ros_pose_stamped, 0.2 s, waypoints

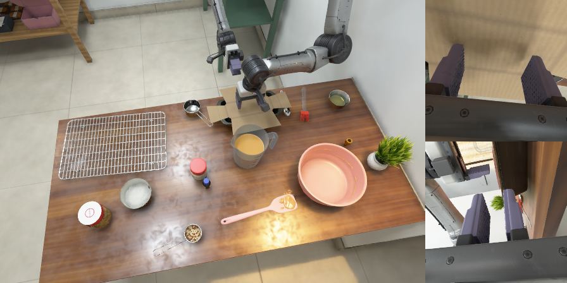R 256 -55 69, 94 35 -4, -4 -1 -100, 20. L 437 9 97, 0 0 -100, 35 -94 0, 70. Base. Camera 1028 -41 896, -45 -7 -89, -14 99 -1
right_pose: {position: {x: 0.2560, y: -0.0546, z: 0.0694}, orientation: {x: -0.591, y: 0.413, z: -0.396, w: 0.568}}
right_gripper: {position: 0.0200}
left_pose: {position: {x: 0.4368, y: 0.0087, z: 0.0972}, orientation: {x: 0.984, y: 0.179, z: 0.001, w: 0.001}}
left_gripper: {position: 0.0700}
base: {forward: 0.0000, left: 0.0000, turn_left: 0.000}

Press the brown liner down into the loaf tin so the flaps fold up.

right_pose: {position: {x: 0.2563, y: -0.0544, z: 0.0694}, orientation: {x: -0.591, y: 0.413, z: -0.396, w: 0.569}}
left_pose: {position: {x: 0.4373, y: 0.0102, z: 0.0862}, orientation: {x: 0.984, y: 0.178, z: 0.001, w: 0.001}}
base: {forward: -0.0002, left: -0.0001, turn_left: 0.000}
